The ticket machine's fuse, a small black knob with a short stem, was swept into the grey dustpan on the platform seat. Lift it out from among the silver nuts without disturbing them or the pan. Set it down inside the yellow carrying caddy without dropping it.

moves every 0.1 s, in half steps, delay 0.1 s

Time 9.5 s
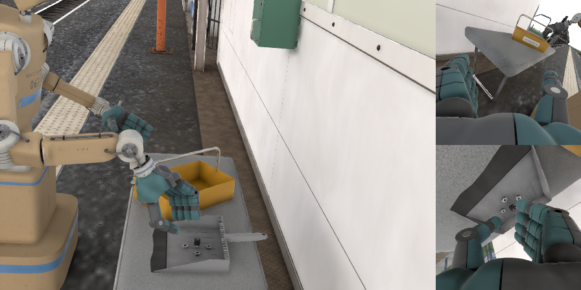C521 R492684570551585508550463578031t500471680i543527683m514527683r486527683l457527683e374633561 L421702787567517427437462433157t500597680i543407683m514407683r486407683l457407683e306650817

R551510512510502530500
R532510509506504528500i500501501m500501501r500501501l500501501
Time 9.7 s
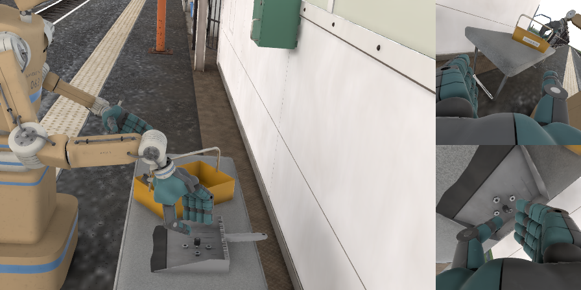C521 R499686571544589513553463576027t500474679i543526683m514526683r486526683l457526683e389634571 L421702787567517427437462433157t500597680i543407683m514407683r486407683l457407683e305650817

R511510504502506523500t500497501
R500506500500506517500
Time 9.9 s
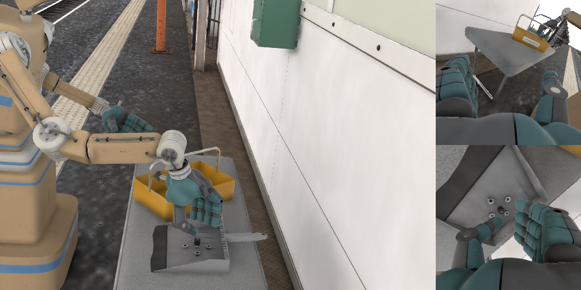C521 R504688573531594517558467574029t500472680i543526683m514526683r486526683l457526683e401631579 L421702787567517427437462433157t500597680i543407683m514407683r486407683l457407683e305650817

R495500496499504508500
hold
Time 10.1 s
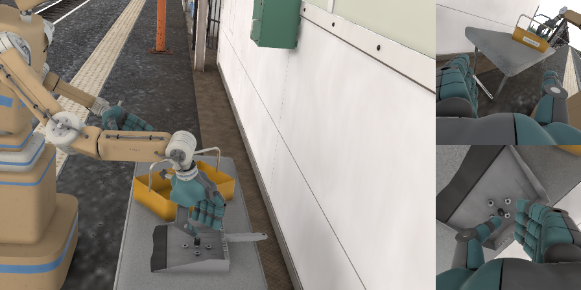C521 R505689574525595518561470573030t500471680i543527684m514527684r486527684l457527684e407628583 L421702787567517427437462433157t500597680i543407683m514407683r486407683l457407683e305650817

hold
hold
